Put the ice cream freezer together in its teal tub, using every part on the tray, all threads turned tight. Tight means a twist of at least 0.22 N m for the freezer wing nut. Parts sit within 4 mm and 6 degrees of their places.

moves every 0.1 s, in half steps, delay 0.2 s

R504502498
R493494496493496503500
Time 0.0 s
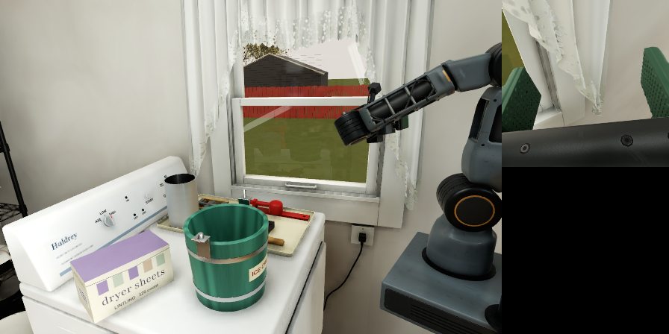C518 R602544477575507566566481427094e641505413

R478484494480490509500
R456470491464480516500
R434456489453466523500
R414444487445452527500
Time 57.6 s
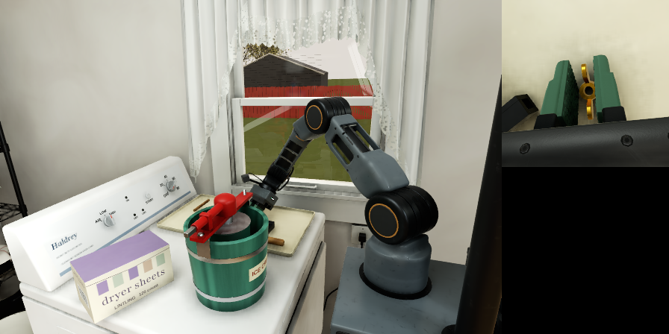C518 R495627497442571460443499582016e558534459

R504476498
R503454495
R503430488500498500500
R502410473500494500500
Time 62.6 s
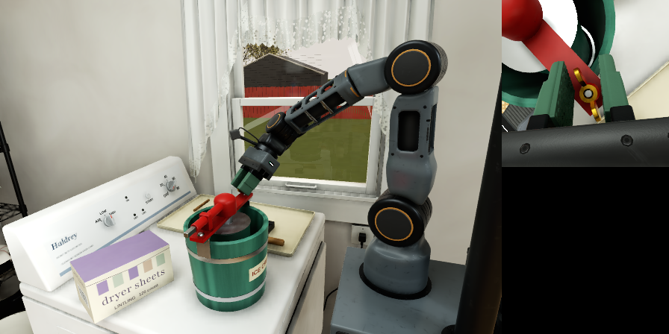C518 R491576438433571476466499594026e593505400

R505500503502540501500
R504498500500522500500
hold
R503500499500502500500
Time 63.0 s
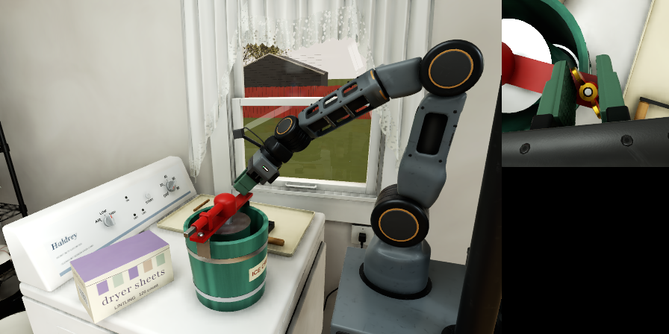C518 R490575439429570506507499600018e600506398

hold
R504500498
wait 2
R504500498500490500536
R503500495500478500500
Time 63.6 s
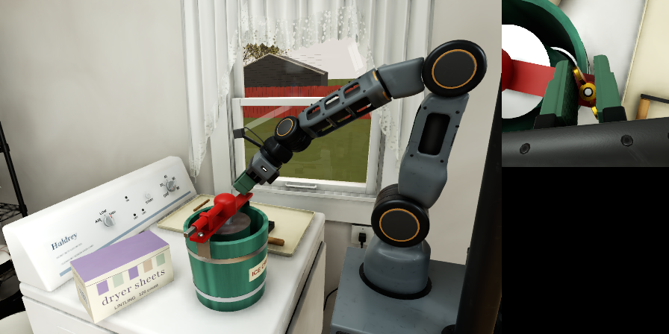C518 R490575439429570506508499600018e600506398

R504500493500460500500
R505500491499442497500
R505500491501422494500
R508502491505408491500
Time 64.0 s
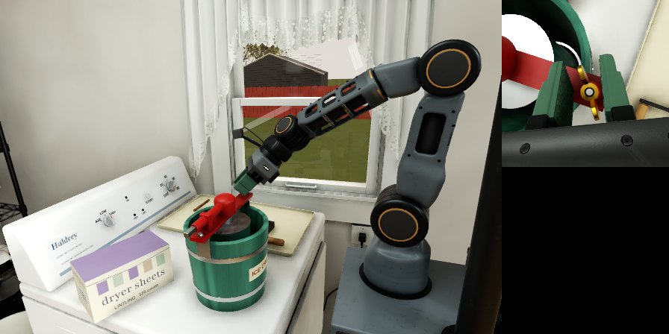C518 R491575438430571491486499599036e595505400

R511502490509400489500
R512502491513396487500
R514504492517394487500
R515504495520394491500
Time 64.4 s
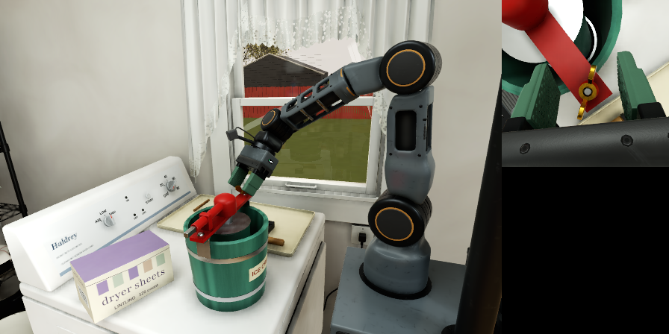C518 R492576437456577454426498567054e579505411

R515504498524394496500
R515504502526394500500
R512504503527396505500
R510504504527396510500
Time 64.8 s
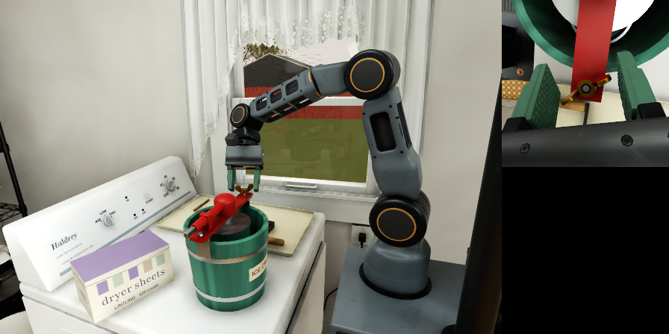C518 R494577437507588454401499483054e567508416

R509502505524396517500
R506504506520394522500
R505504508514394523500
R501504506511394523500
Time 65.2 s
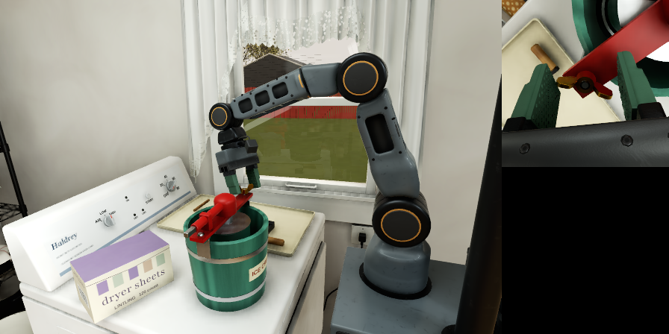C518 R495577438521596480434499425054e567508413

R501502503506396525500
R500502500501394522500
R500502500496394518500
R500504500493394515500
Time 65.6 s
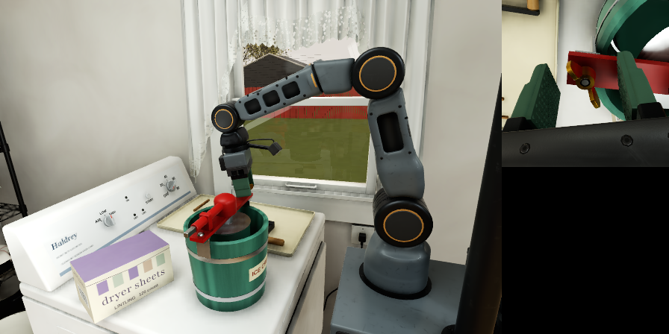C518 R495578439511599501508500400054e574506409

R503502499494396510500
R504502498494394506500
R502500497496394502500
R504500498499394502500
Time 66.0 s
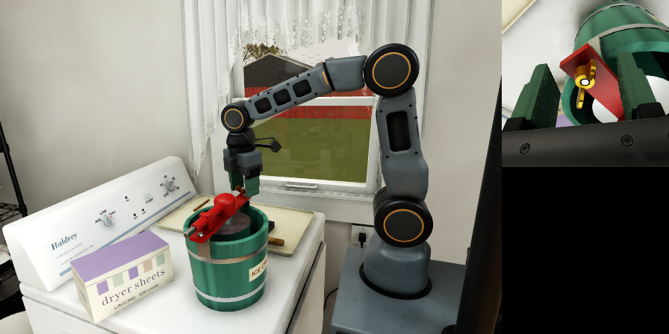C518 R494578439500600501583500444054e577505409

R504500498499392502500
R503500499500394500500
R503502499500394500500
R504502498500396500500
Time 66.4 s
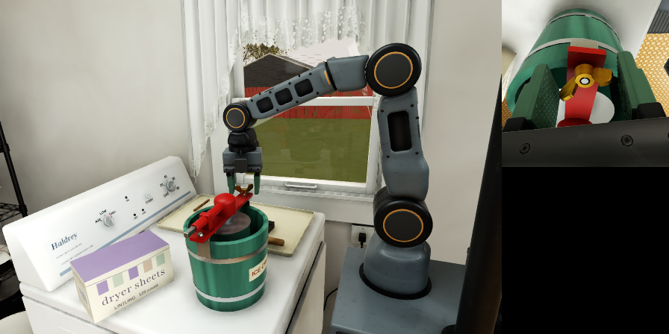C518 R494578439499600500600501510054e577505409

R504500498500402500500
R504500498500416500500
R503500499500450500500
R504500500499482502500
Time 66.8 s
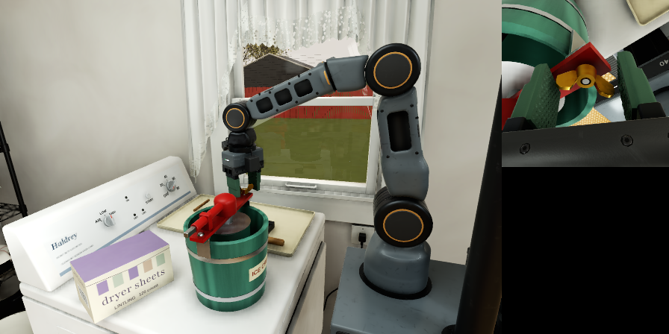C518 R494578439500600501567500575054e577505409

hold
hold
R504500498500504500460
R504500498500512500460
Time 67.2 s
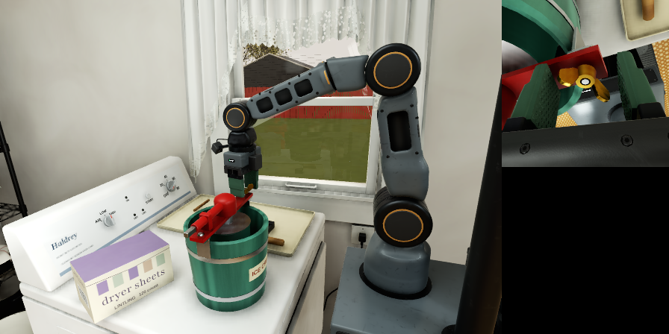C518 R494578439499600500555500584054e577505409

R504500498502530501460
R503500499502550501500
R503500499500578500460
R503500499500602500460
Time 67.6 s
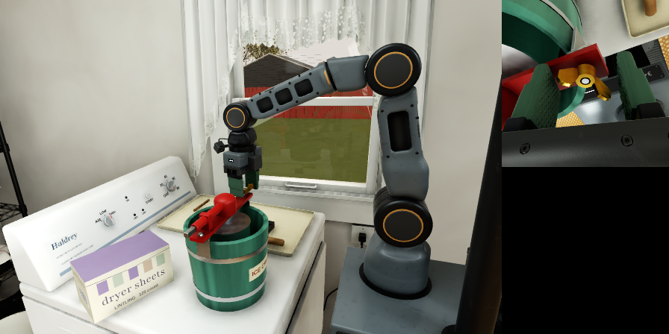C518 R494578439499600501572500570042e577505408

R504500498500614500468
R504500498500616500500
R504500498500614500500
R504500498500614500500
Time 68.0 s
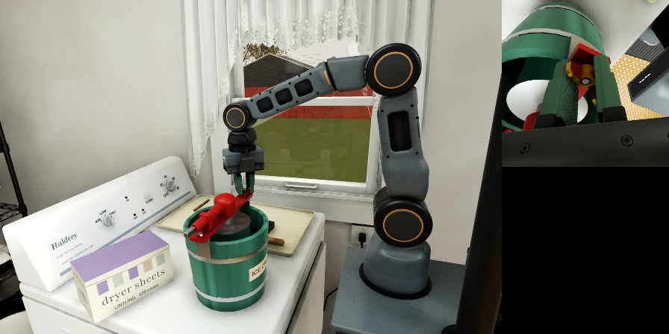C518 R494578439499600501600501497016e577505408

R504500498500616500500
R504500498500616500500
R504500498500616500500
R504500498500614500500
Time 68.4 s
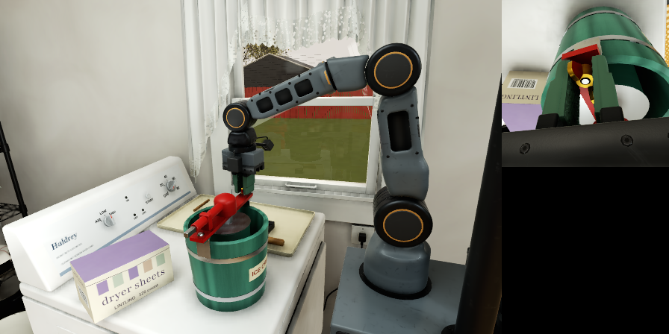C518 R494578439499600501571501430016e577505408

R504500498500614500500
R504500498500616500500
R504500498500616500500
R504500498500616500500
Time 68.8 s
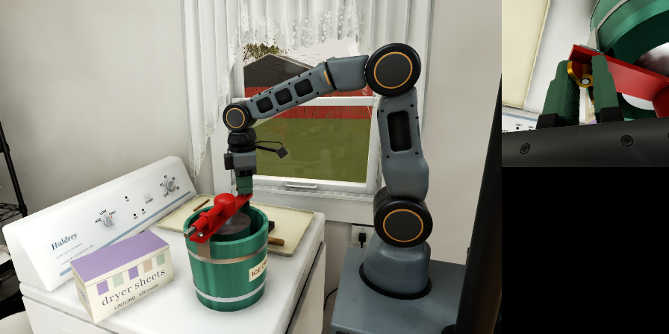C518 R494578439500600501494501400016e577505408

R504500498500614500500
R504500498500614500500
R504500498500616500500
R504500498500616500500
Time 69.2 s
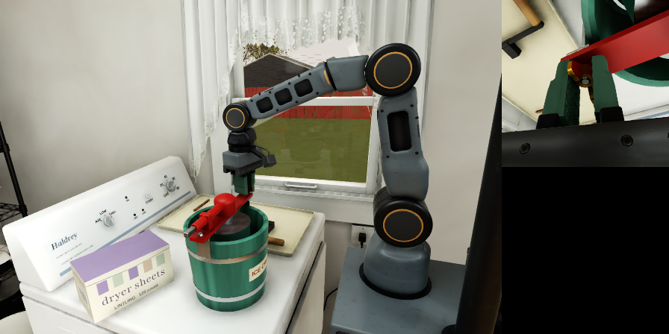C518 R494578439500600501421500439016e577505408

R504500498500614500500
R504500498500614500500
R504500498500614500500
R504500498500614500500
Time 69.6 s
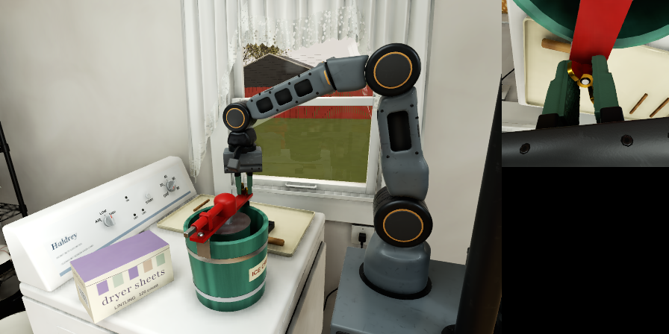C518 R494578439499600500402499520016e577505408

R504500498500616500500
R504500498500616500500
R504500498500614500500
R504500498500606500500
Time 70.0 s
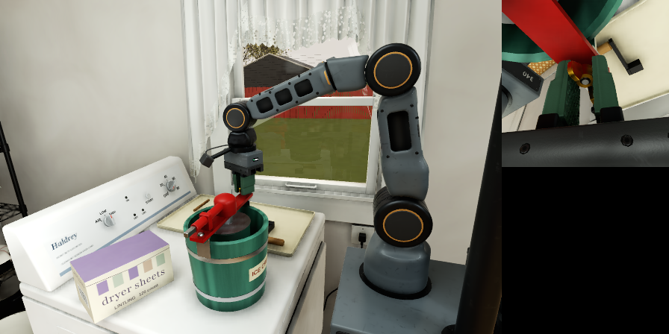C518 R494578439499600500452499587016e577505408

R504500498500568500500
hold
R504500498500504500500
hold
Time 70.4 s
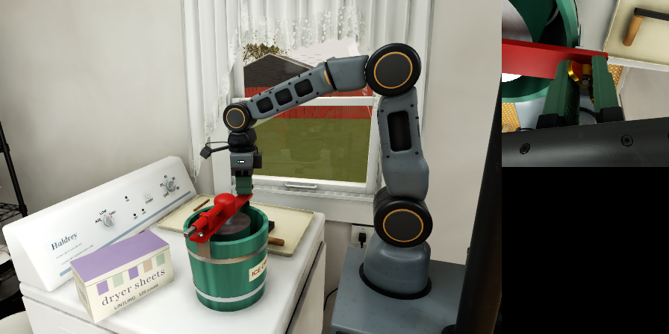C518 R494578439499600501511500599016e577505408

hold
R504500498500494500538
R504500498500484500500
R504500498500462500500
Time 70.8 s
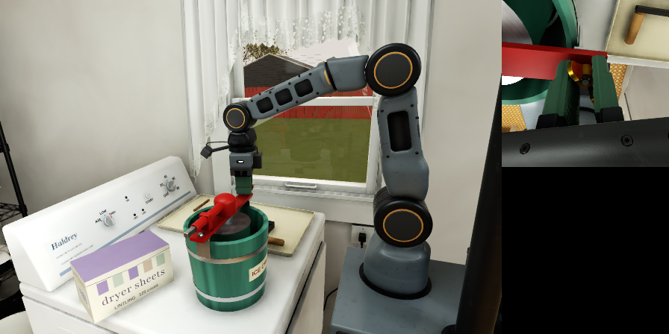C518 R494578439499600501508499600016e577505408

R504500498500436500500
R503500499500410500500
R503500499500396500500
R504502498500390500500
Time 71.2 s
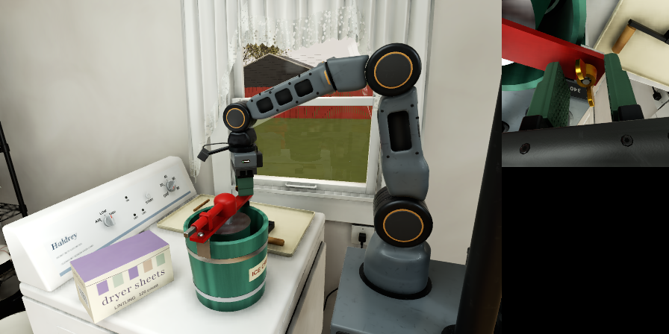C518 R494578439499600501466499594043e577505408

R504502498500386500500
R504500498500386500500
R503500499500388500500
R504500500500388500500
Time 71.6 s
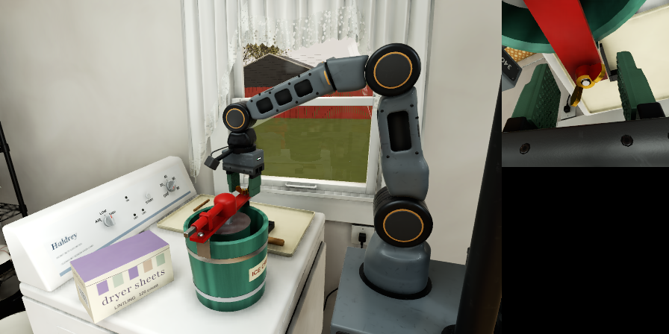C518 R494578439500600501404499527054e577505408

R504500500500386500500
R504500498500386500500
R504500498500388500500
R504500498500388500500
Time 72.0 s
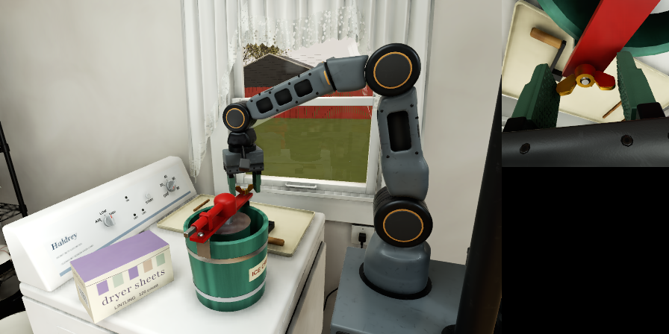C518 R494578439500600501410500456054e577505409

R504500498500386500500
R504502498500386500500
R503502499500388500500
R503500499500388500500
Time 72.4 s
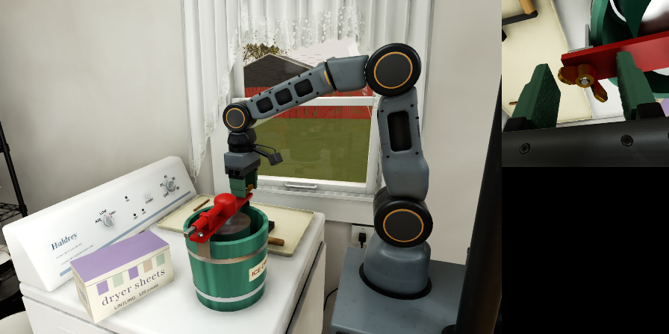C518 R494578439500600501484501401054e577505408

R503500499500386500500
R504500498500386500500
R504500498500386500500
R506500499500388500500
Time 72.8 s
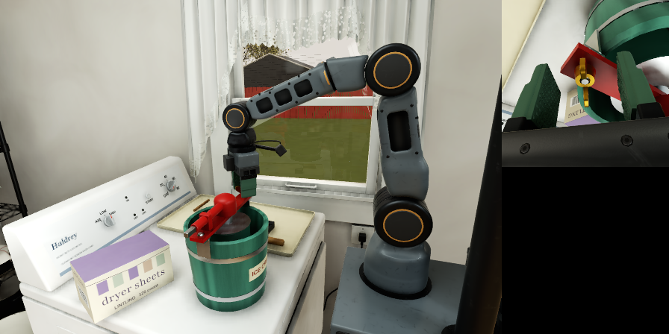C518 R494578439500600501555501416054e577505409

R504500500500388500500
R503500499500388500500
R504500498500388500500
R504502498499388502500
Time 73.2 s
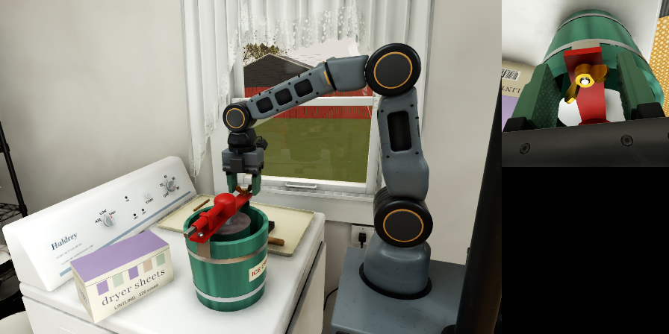C518 R494578439500600501600500495054e577505409

R504500498499388502500
R503500499500386500500
R503500499500394500500
R504502498500434500500
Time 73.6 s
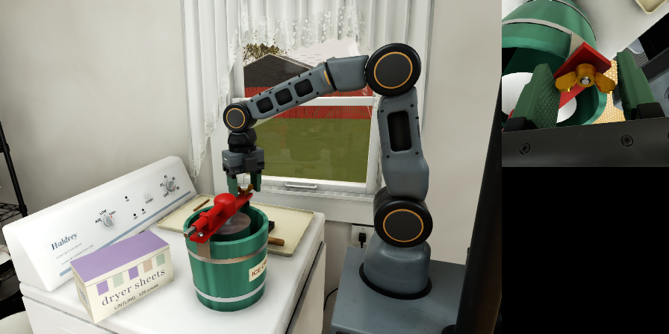C518 R494578439500600500570500571054e577505409

hold
hold
hold
R503500499500504500460
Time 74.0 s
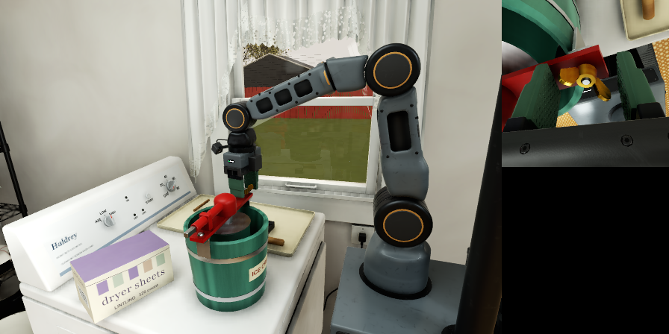C518 R494578439500600500555500583054e577505409

R503500499500510500460
R504500498500528500460
R504500498502550501460
R504500498502578501460
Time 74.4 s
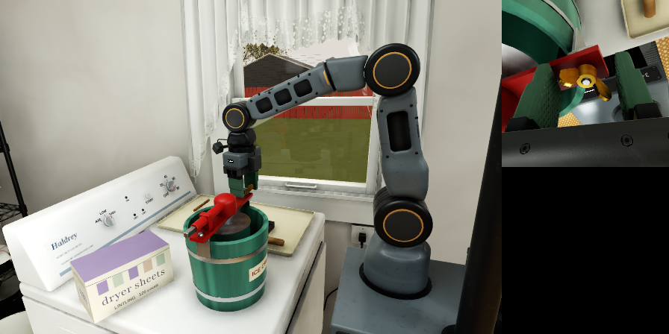C518 R494578439500600500564500577042e577505409

R501500498500602500490
R501500498500614500476
R503500499500614500500
R503500499500616500500
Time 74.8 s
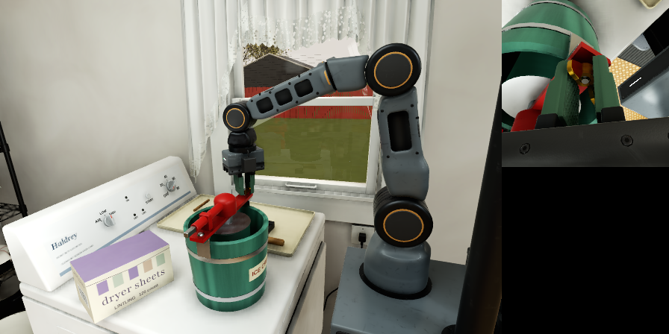C518 R494578439500600501598500519016e577505408

R503500499500614500500
R503500499500614500500
R504500498500614500500
R504500498500616500500
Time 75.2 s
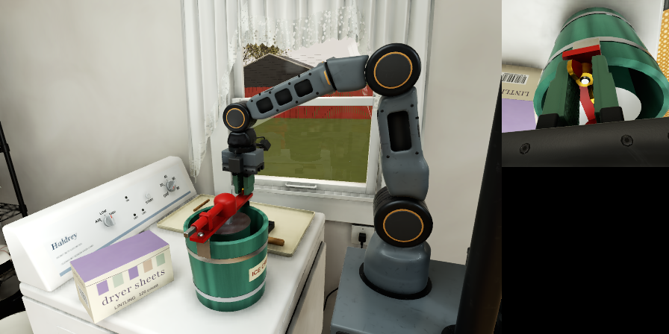C518 R494578439499600500579501438015e577505408

R504500498500616500500
R504500498498614499500
R504500498498616499500
R505500496500616500500
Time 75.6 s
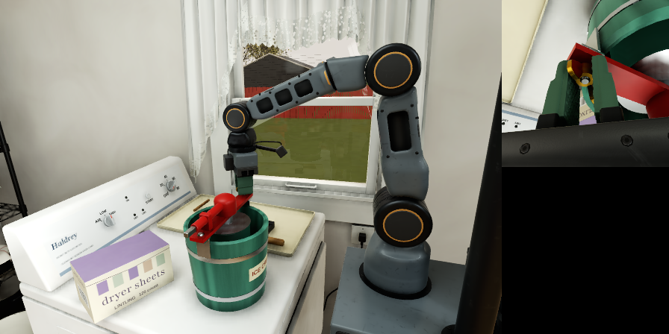C518 R494578439499600501505501400015e577505409

R505500496500616500500
R505500496498614499500
R505500496499616502500
R505500496499616502500
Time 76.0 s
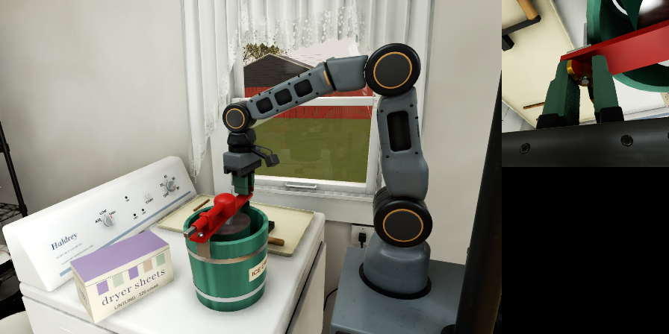C518 R494578439500600501428500431015e577505409

R503500495497616501500
R503502495499614502500
R503502495499614502500
R503502495499616502500
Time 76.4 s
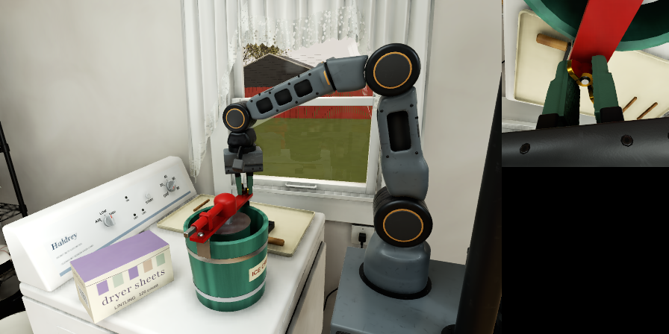C518 R494578440500600501400499510015e577505409

R503502495499616502500
R503502495499614502500
R502502497499614502500
R500502496499616502500
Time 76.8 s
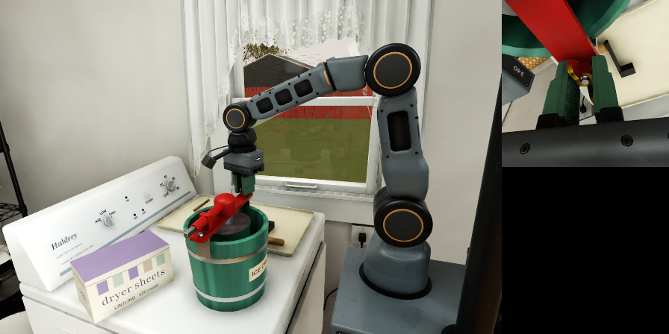C518 R494578439500600501451499587015e577505409

R500502496500608500500
R500502496500568500500
hold
hold
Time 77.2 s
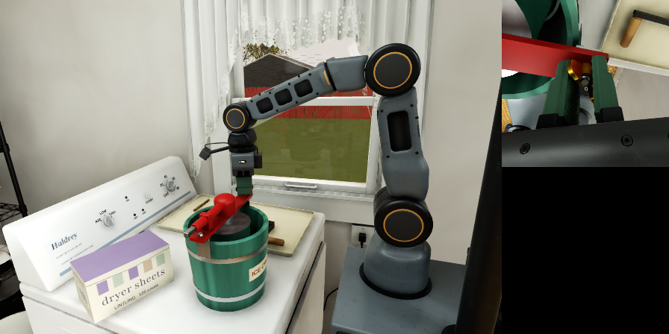C518 R494578439500600500510500600015e577505409

hold
R504504498500500500500
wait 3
R502502497500494500538
R502502497500484500500
R500500496502460501500
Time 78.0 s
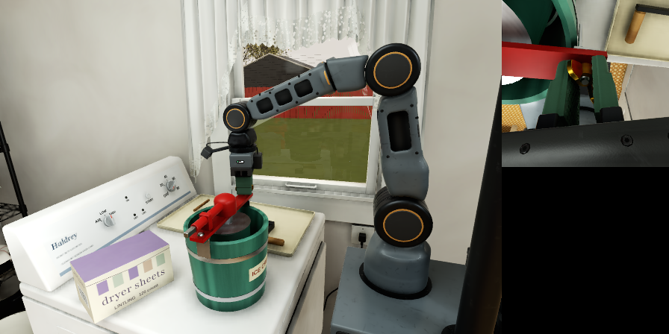C518 R494578439500600500511500599015e577505409

R500500496501434503500
R503500499499410502500
R504502500500394500500
R503502499500388500500
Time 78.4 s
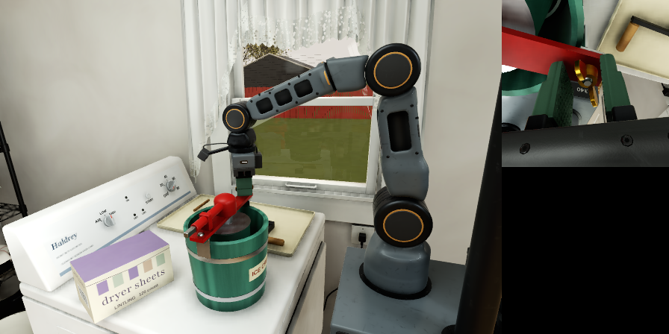C518 R494578439499600501475499597037e577505408

R504500498500388500500
R504500500500386500500
R503500499500386500500
R504500498500388500500
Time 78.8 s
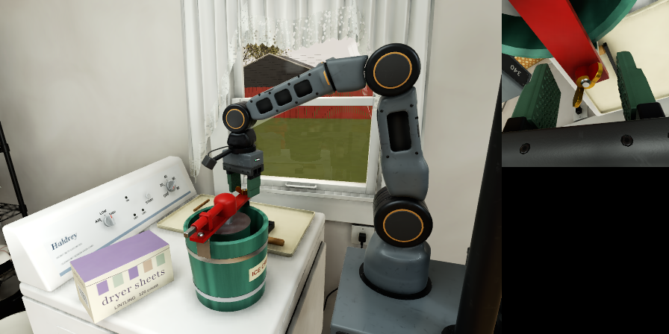C518 R494578439499600500412499547053e577505409

R504500498500388500500
R504500498500386500500
R503500499500386500500
R503502499500388500500
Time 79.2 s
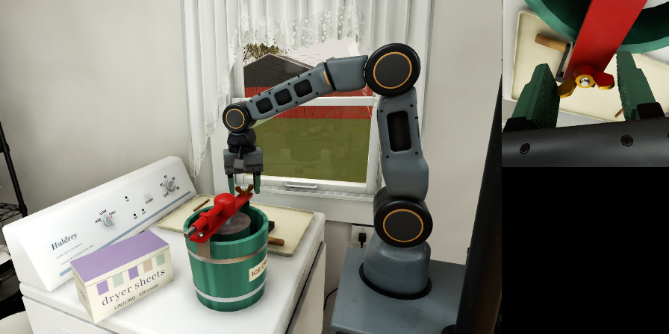C518 R494578439500600500406500465053e577505409

R506502499499388502500
R504500498499388502500
R504498498502386501500
R503500499502386501500
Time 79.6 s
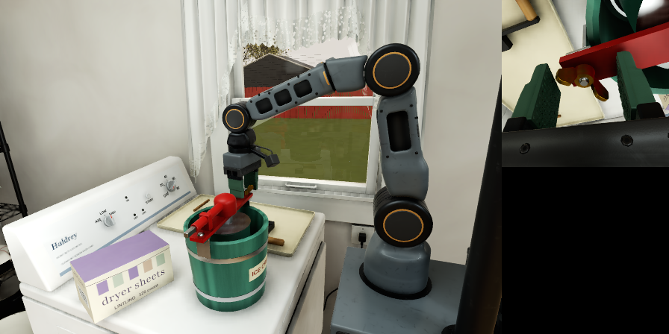C518 R494579439499600500464500407053e577505409

R503502499500386500500
R503502499500388500500
R504500498500388500500
R506500499500388500500
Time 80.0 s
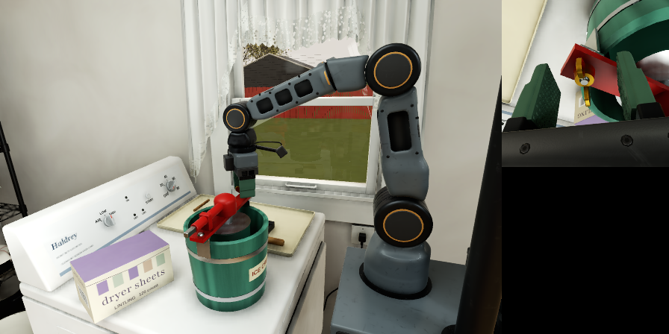C518 R494579439499600500545501411053e577505409

R504500498500386500500
R503500499500386500500
R504500498502386501500
R506500499502388501500
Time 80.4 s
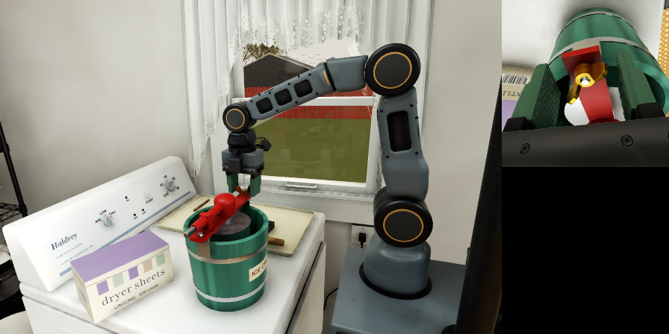C518 R494579439500600500597500475053e577505409

R504500498500388500500
R503500499500388500500
R503502499500394500500
R504500498500434500500
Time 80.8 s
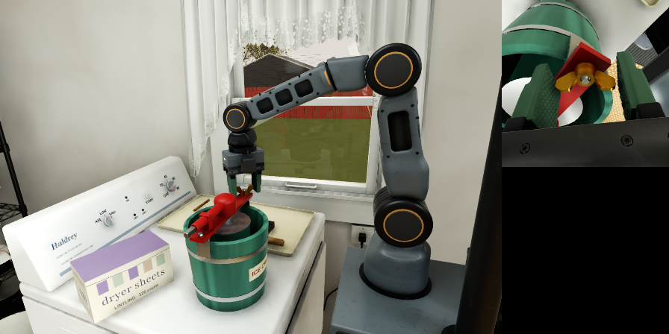C518 R494578439500600501584500555053e577505409

R504500498500476500500
hold
hold
R504500500499504502460
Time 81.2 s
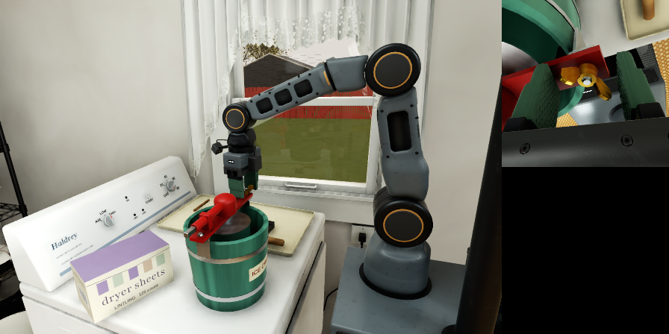C518 R494578439500600501555500584053e577505408

R504502500499512502460
R504502500500530500460
R503500499500550500460
R503500499500578500460
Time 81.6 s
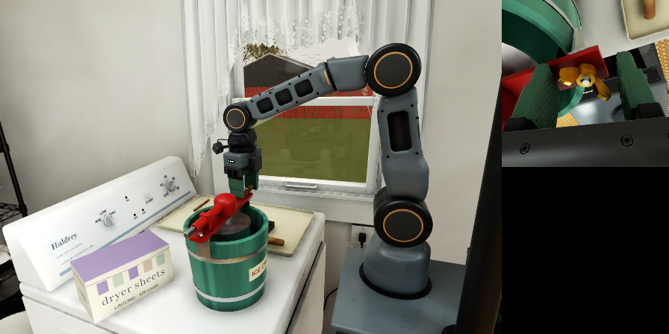C518 R494579439499600500561500580047e577505409

R503500499500602500490
R503500499500614500475
R504500498500616500500
R504500498500614500500
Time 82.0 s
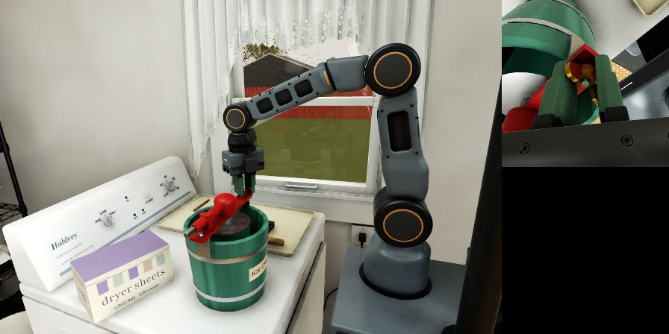C518 R494579439499600500598501518016e577505409

R504500498500614500500
R504500498500616500500
R504500498500614500500
R504500498500616500500
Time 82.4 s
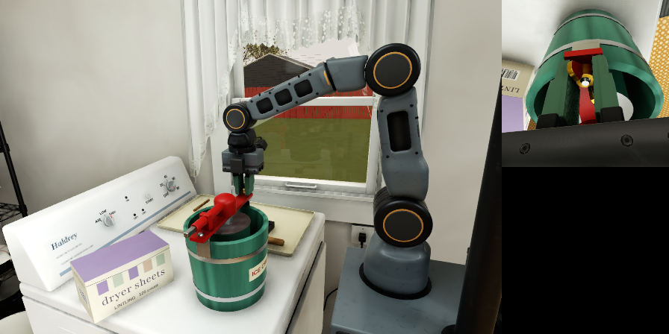C518 R494579439499600500585501447016e577505409

R504500498500616500500
R504500498500616500500
R504500498500614500500
R504500498500614500500
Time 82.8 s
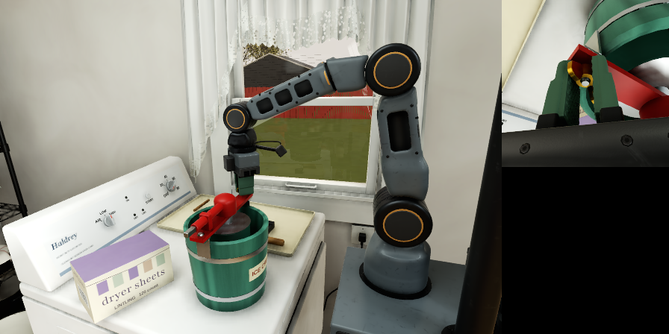C518 R494579439499600500514501401015e577505409

R504500498500614500500
R504500498500616500500
R504500498500616500500
R504500498500616500500
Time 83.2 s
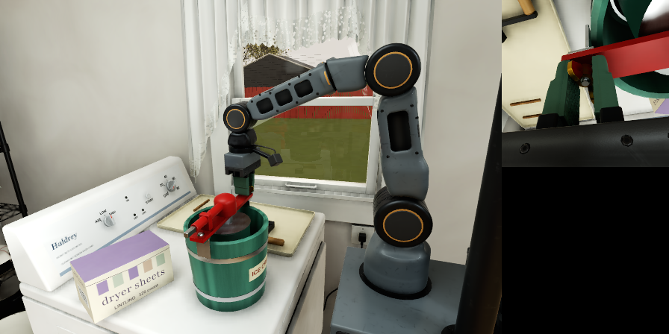C518 R494579439499600501435500424015e577505408

R504500498500616500500
R504500498500614500500
R504500498500614500500
R504500498500616500500
